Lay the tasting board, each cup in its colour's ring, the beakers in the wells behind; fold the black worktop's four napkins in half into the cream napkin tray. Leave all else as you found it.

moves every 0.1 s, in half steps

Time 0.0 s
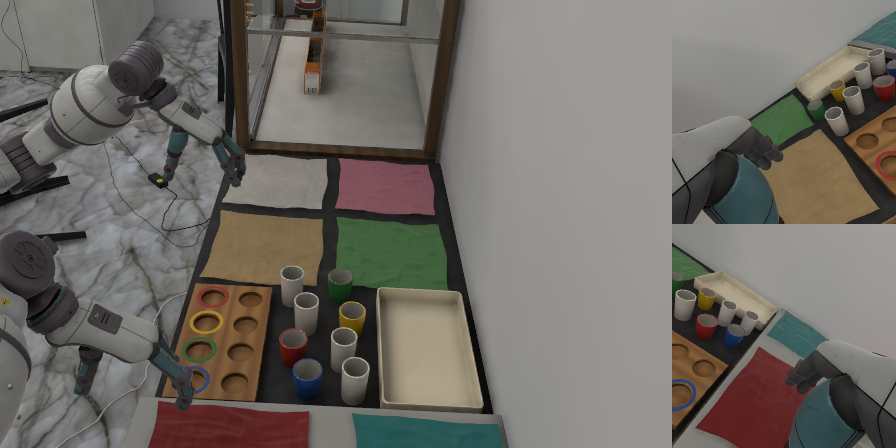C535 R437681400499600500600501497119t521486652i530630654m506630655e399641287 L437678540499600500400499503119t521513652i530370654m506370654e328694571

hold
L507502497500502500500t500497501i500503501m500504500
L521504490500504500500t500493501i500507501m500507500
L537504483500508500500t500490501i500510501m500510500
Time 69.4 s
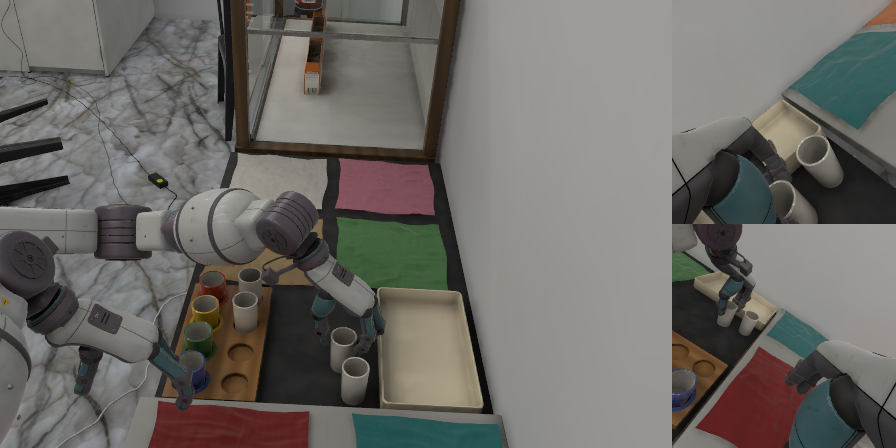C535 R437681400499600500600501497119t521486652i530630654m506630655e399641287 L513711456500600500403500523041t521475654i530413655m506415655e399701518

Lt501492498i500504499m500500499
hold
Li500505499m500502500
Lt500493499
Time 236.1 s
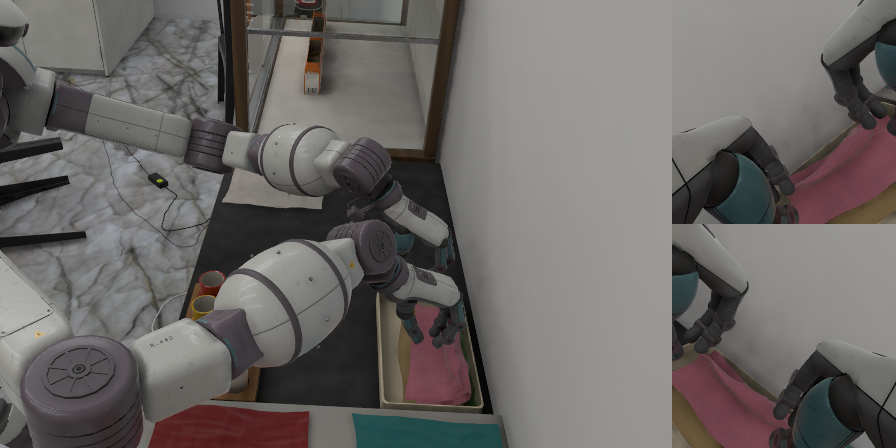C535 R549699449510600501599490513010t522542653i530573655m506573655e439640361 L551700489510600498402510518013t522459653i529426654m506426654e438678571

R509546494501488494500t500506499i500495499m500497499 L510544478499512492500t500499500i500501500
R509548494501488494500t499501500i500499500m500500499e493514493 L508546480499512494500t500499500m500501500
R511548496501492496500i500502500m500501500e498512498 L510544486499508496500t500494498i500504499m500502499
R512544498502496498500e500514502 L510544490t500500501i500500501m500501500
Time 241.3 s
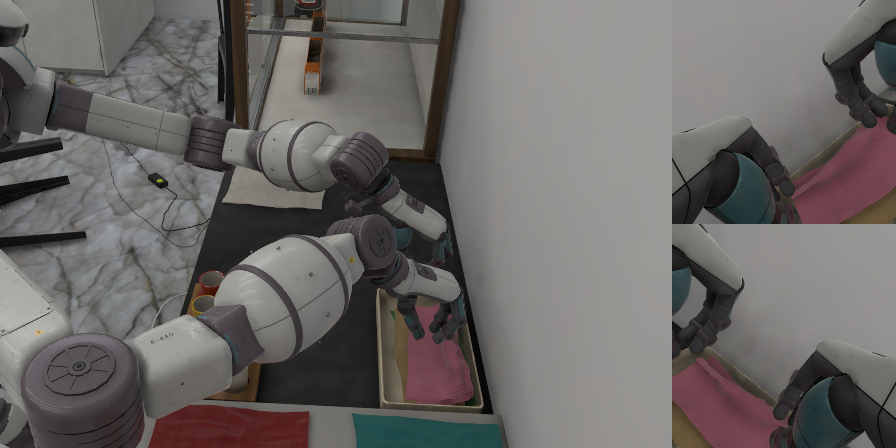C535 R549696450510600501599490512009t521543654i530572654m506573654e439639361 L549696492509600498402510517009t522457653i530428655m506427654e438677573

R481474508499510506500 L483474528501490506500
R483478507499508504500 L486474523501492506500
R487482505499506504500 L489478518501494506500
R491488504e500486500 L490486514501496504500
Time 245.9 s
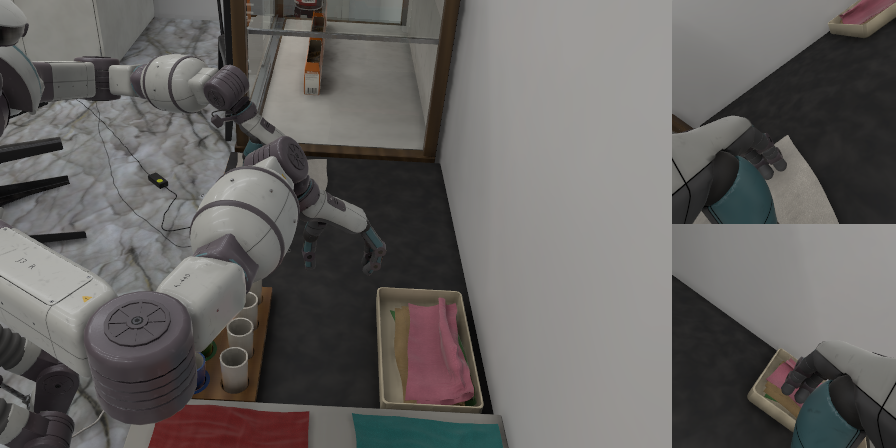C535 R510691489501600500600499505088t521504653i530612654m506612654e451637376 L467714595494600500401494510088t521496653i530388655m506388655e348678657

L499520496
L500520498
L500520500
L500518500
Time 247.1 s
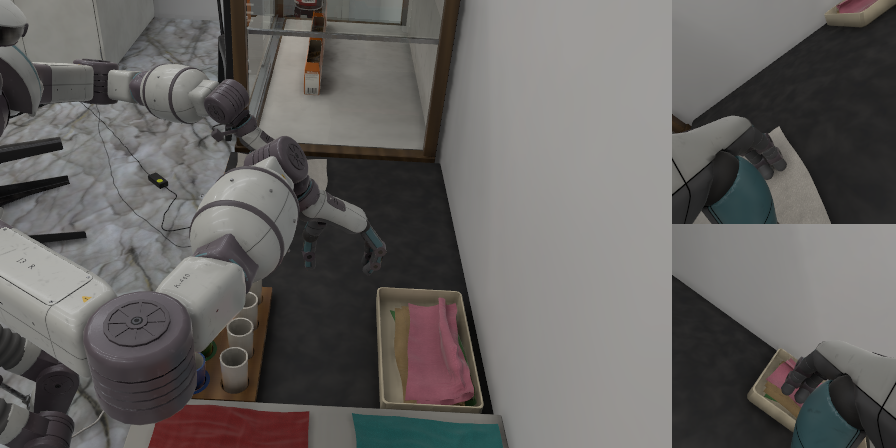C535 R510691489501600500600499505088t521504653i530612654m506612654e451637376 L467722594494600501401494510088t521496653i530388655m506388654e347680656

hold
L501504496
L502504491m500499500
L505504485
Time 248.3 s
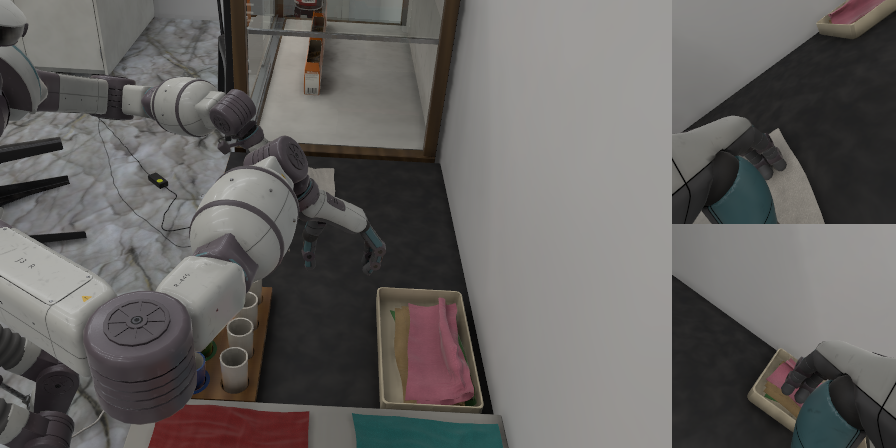C535 R510691489501600500600499505088t521504653i530612654m506612654e451637376 L473722580495600501401495509087t521496653i530388655m506389654e360689650

L518504454e541516478
L518504454m501496501e541514478
L518504454
L518506456
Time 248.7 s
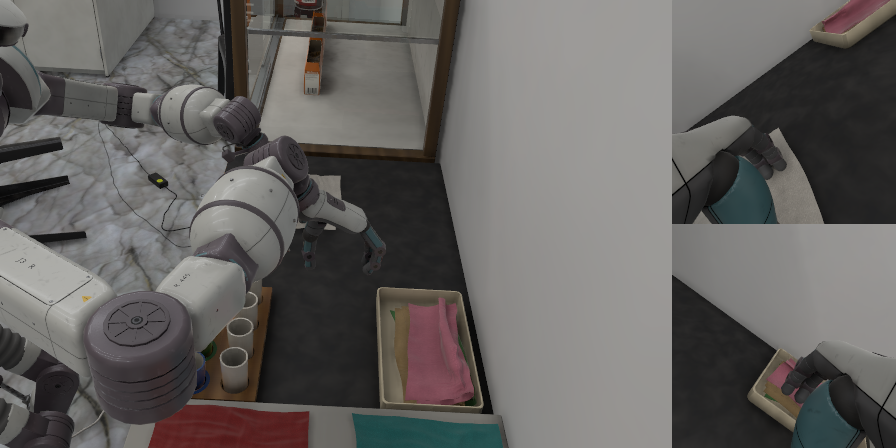C535 R510691489501600500600499505088t521504653i530612654m506612654e451637376 L477722571495600501401495509088t521496653i530388655m506388655e368692645

L518506454m501497500
L520506454
L520506454
L517504452
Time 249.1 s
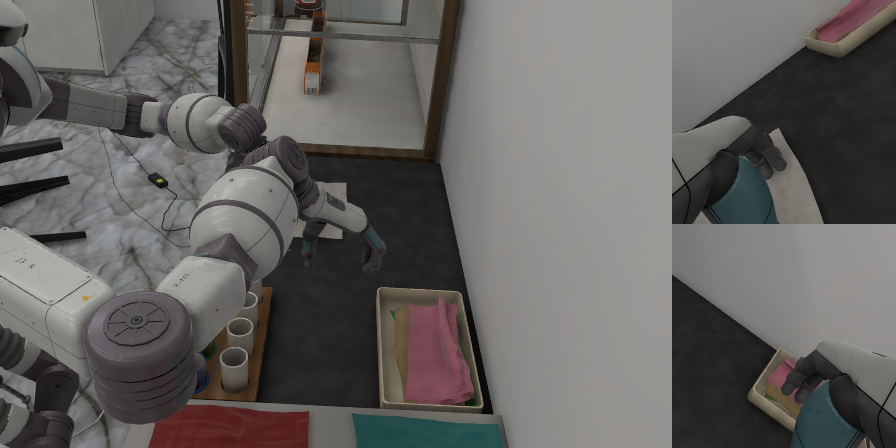C535 R510691489501600500600499505088t521504653i530612654m506612654e451637376 L481722562495600501401495509088t521496653i530388655m506388654e375696639

L516504454
L517504460
L515504463
L513504469
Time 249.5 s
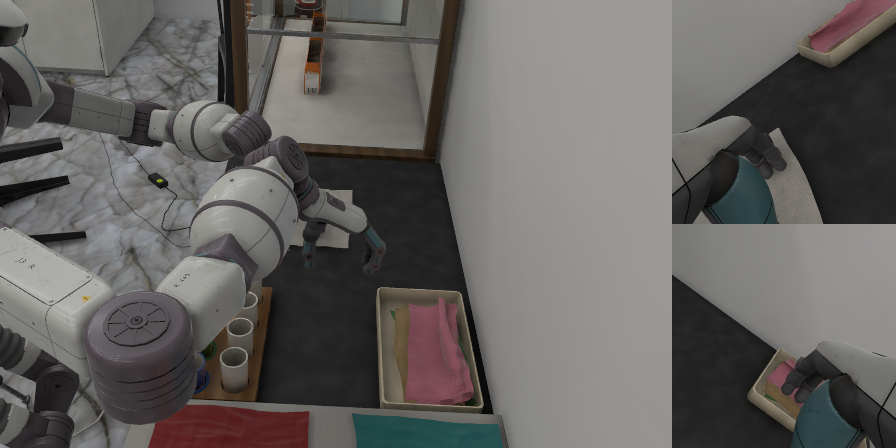C535 R510691489501600500600499505088t521504653i530612654m506612654e451637376 L484722554495600501401495509088t521496653i530388655m506387654e382698634

L509504474
L507504480
L505504485
hold
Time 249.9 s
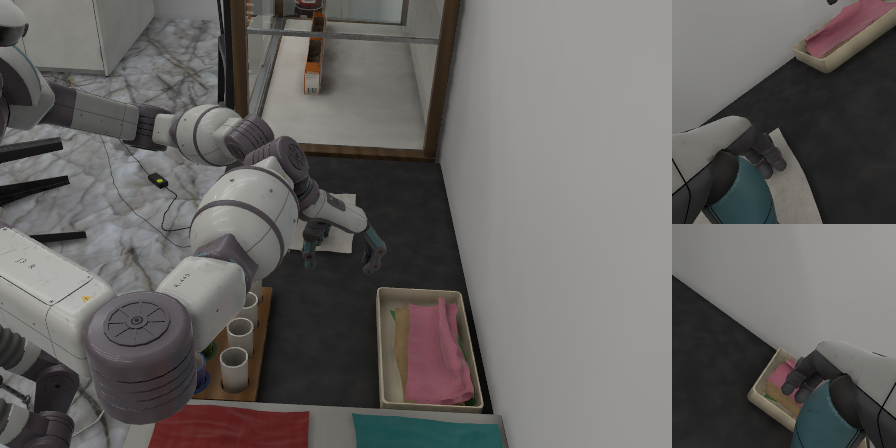C535 R510691489501600500600499505088t521504653i530612654m506612654e451637376 L486722550495600501401495509088t521496653i530388655m506387654e385699631

L501504496
hold
hold
R499502506 L500500500e503494504
R494504513e508494511 L500496502e503490506
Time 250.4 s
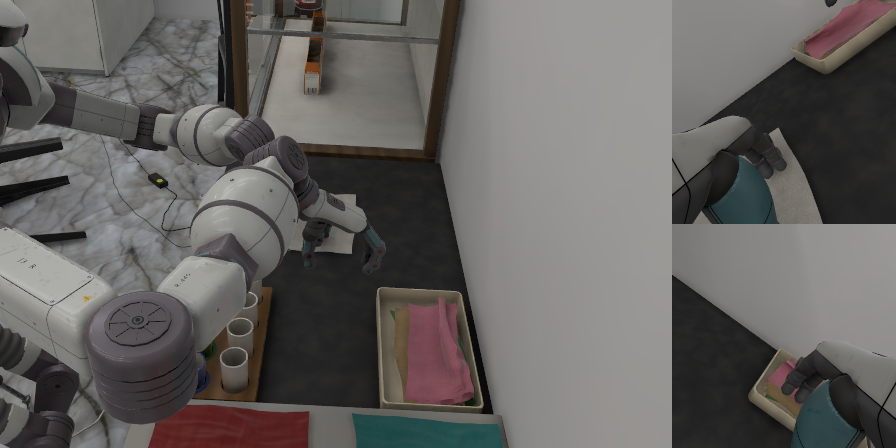C535 R510692490501600500600499505088t521504653i530612654m506612654e452637376 L486722550494600501401494509089t521496653i530388655m506386655e386699631

R492508524 L501486508m501499501
R489508530 L503474516500500498500m500501500
R483512540 L503470526m499502500
R481514548 L504472534m499502499
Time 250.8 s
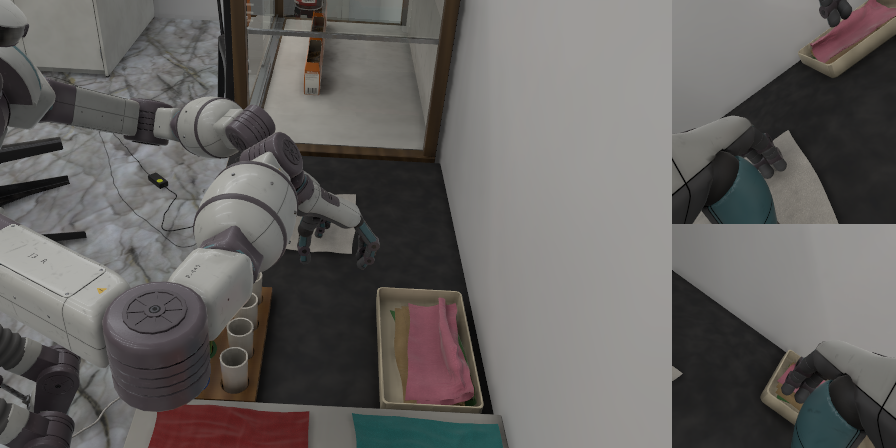C535 R507694497501600500600499505088t521504653i530612654m506612654e455637381 L487717554495600501401495509088t521496653i530388655m506387655e385696633

R480520559e528506550 L505478546500500498500
R482524564e531506557 L506484556
R478524569e530512562 L506492556
R478526569e528516564 L505496550500500498500
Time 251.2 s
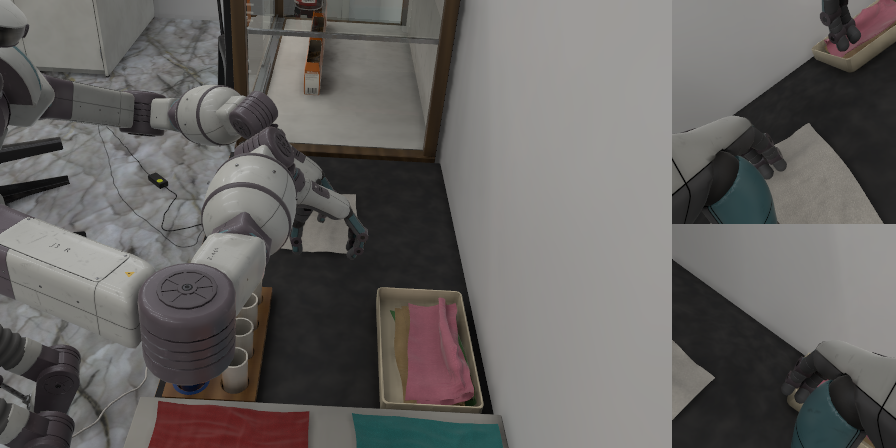C535 R503698509500600500600500505088t521504653i530612654m506612654e461639393 L488714563496600501401496509088t521496653i530388655m506388654e381693638

R480522567e526512564 L506494546
R478528565e524516565 L505502546
R480524567e522514565 L508496551500500498500
R478526567e520512565 L507498558
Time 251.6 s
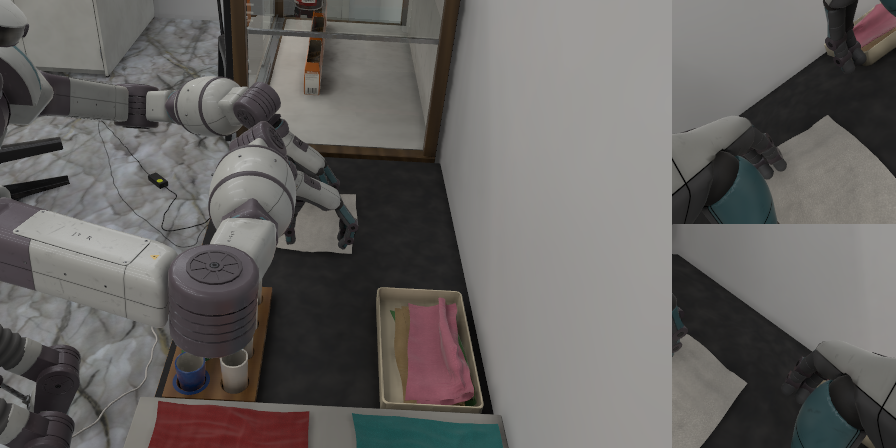C535 R498704525500600500600500505088t521504653i530612654m506612654e466642406 L489713575497600501400497510088t521496653i530388655m506388654e376690642

R478530567 L506504564500500498500
R480528567500502500500 L509504568500502498500
R479530563 L508510564500502498500
R479530561e510518565 L506512554500502498500
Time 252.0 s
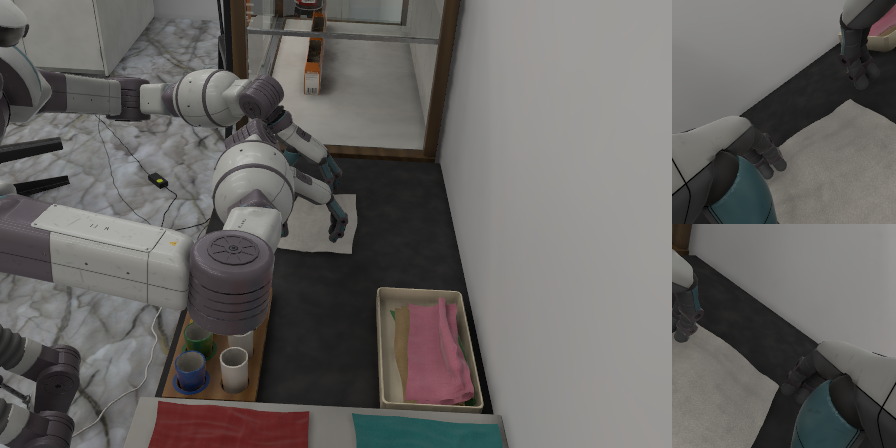C535 R494710539500600500600500503088t521504653i530612654m506612654e470647421 L491715589498600500401498511088t521496653i530388655m506388654e370687647

R480530555500502500500e507518560 L505512540500502498500
R485524548e506516552 L504508530
R487520537e503512540 L502506522500500498500
R489516528 L503506516
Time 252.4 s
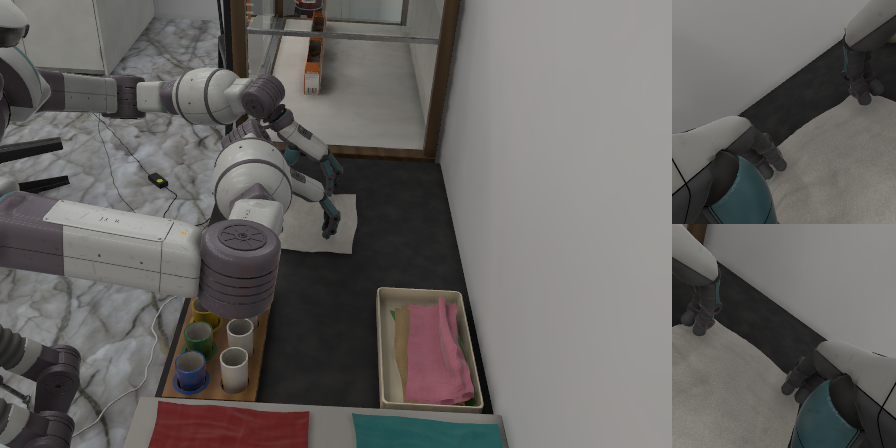C535 R491715548500600499600500503088t521504653i530612654m506612654e471650432 L492717595500600500401500512088t521496653i530388655m506388654e366687649

R492512522502502500500 L502502512
R495510515 L501502508
L501500504
R500500502
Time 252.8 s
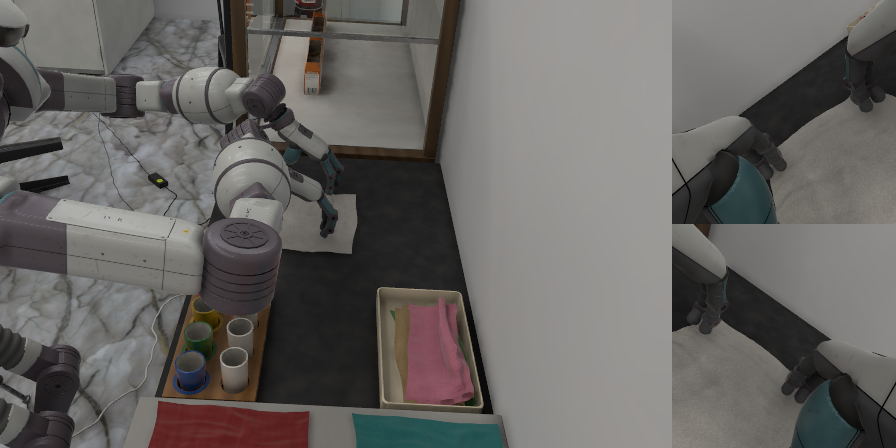C535 R490717551500600500600500502088t521504653i530612654m506612654e471652436 L492717597500600500401500512088t521496653i530388655m506388654e366686649

hold
L500500500500502500500
hold
hold
R497506494500502500500 L499506494500502500500
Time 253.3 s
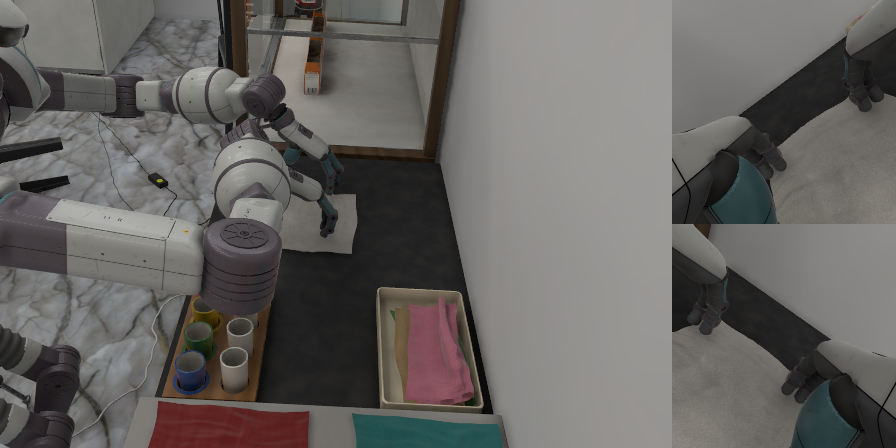C535 R490717551500600500600500502088t521504653i530612654m506612654e471652436 L492717597500600500401500512088t521496653i530388655m506388654e365686649

R492510489500504500500 L498510488500504500500
R494514491 L498514490
R497512496 L501514496
R500514500 L500514500
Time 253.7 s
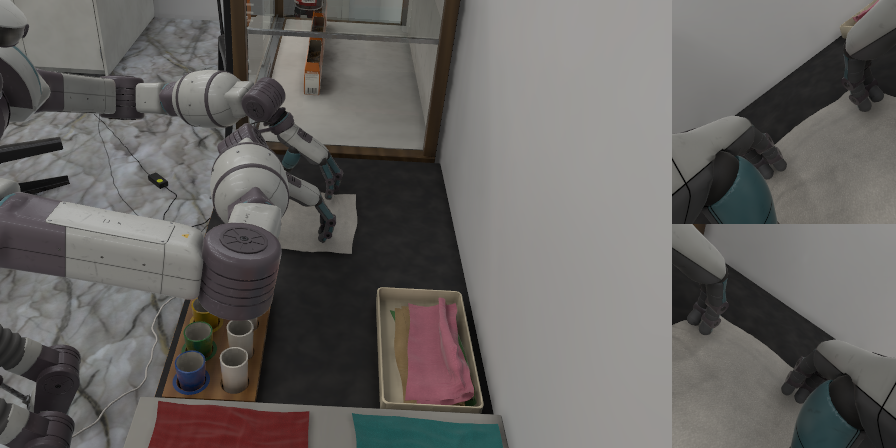C535 R489719550500600500600500500088t521504653i530612654m506612654e471653435 L492719595500600500401500514088t521496653i530388655m506388654e365687648

R500514500 L500514502
R500512500 L500512502
R500510500 L500510500
R500508500e501498504 L500508500
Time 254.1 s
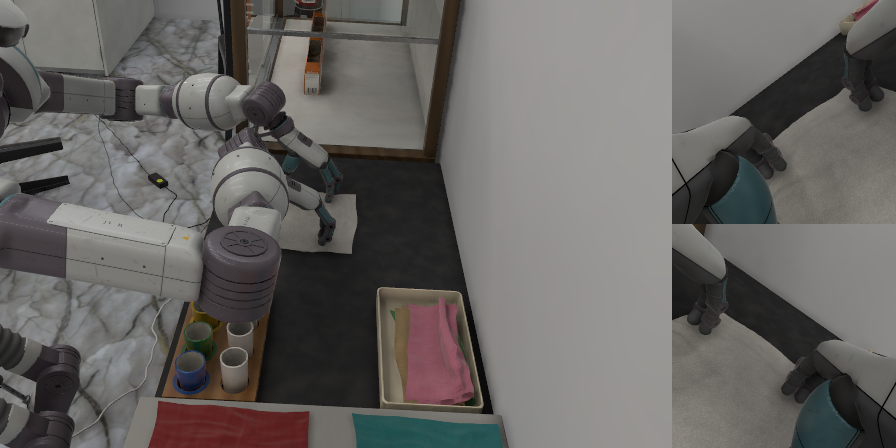C535 R489722550500600500600500500088t521504653i530612654m506612654e470655435 L492722595500600500401500514088t521496653i530388655m506388654e365688648

R500508500 L500508500e498496502
hold
R500504500 L500504500
R500506500 L500506500
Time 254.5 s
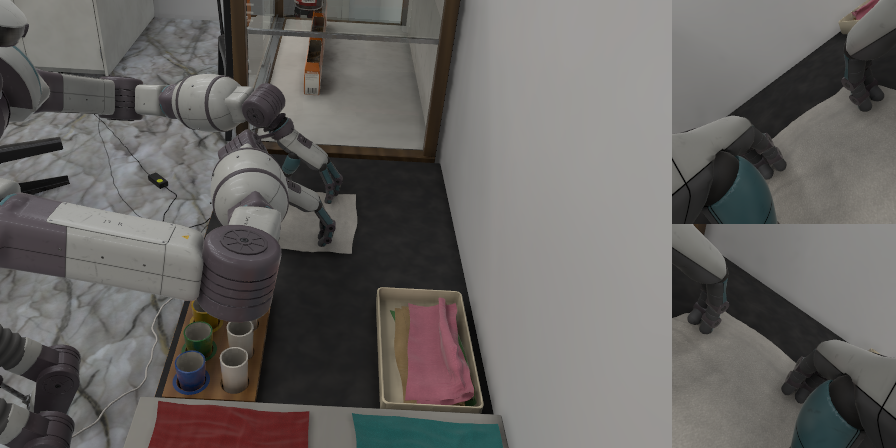C535 R489723550500600500600500500088t521504653i530612654m506613654e470654435 L492723595500600500401500514088t521496653i530388655m506388654e365688649

L500506500500500500500
Lm500500501
hold
Rm500499500
hold
Rt500503500i500497500m500498500 Li500501500m500502500
Rt500506500i500494500m500495500 Lt500496500i500505500m500505500
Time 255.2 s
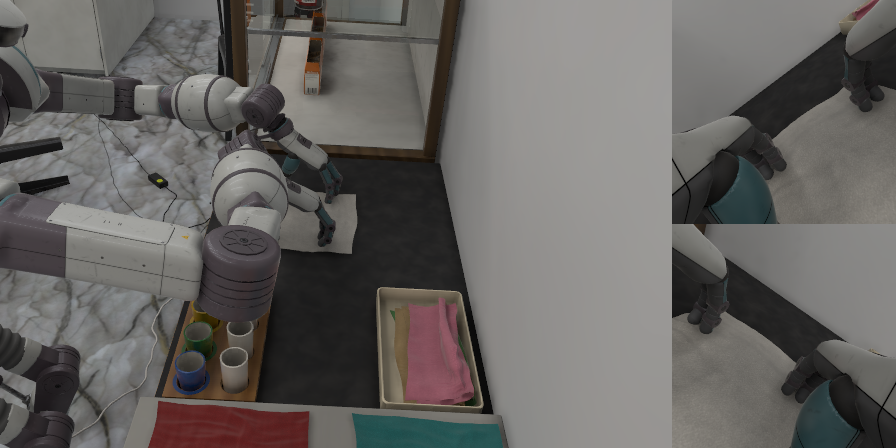C535 R489723550500600500600500500087t521504653i530610654m506613654e470655435 L492723595501600500401501514088t521496653i530389655m506388654e364688649

Rt500510500i500491500m500491500 Lt500492500i500508500m500509500
Rt500511500i500490500m500488500 Lt500489500i500510500m500512500
Rt500512500i500490500m500488500 Lt500488500i500510500m500512500
Rt500511500i500489500m500488500 Lt501489500i500511500m500512500
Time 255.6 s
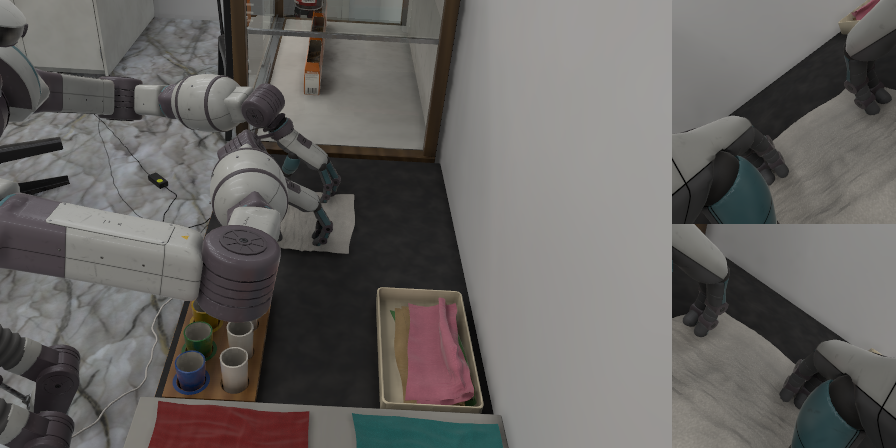C535 R488723550500600500600500500065t521513653i530598654m506600654e470655435 L492723595500600500401500514068t521489653i530401655m506399655e364688649

Rt501511500i500489500m500490500 Lt501489500i500511500m500512500
Rt501510500i500489500m500489500 Lt501489500i500511500m500512500
Rt501510500i500494500m500489500 Lt500489500i500511500m500511500
Rt500511500i500495500m500495500 Lt500489500i500506500m500505500
